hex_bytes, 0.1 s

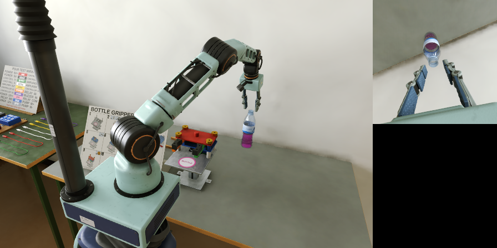R 330 501 1166, 18 94 29, -84 -1 54, 47. Base. Camera 743, 0 46 89, 100 0 0

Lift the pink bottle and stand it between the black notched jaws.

81E7F8844800800800A9B800800800
